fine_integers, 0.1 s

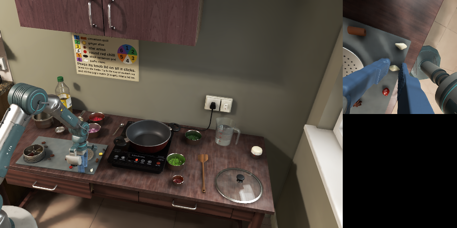R 420 -332 23, -15 5 -99, -92 35 16, 23. Base. Camera -802 -441 1142, 81 -24 -54, -25 -97 5
42015,-33199,2275,17270,-25088,-1959,2344,0,0,0

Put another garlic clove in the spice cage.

42910,-31922,3811,16787,-25439,-2015,2277,-1,0,0
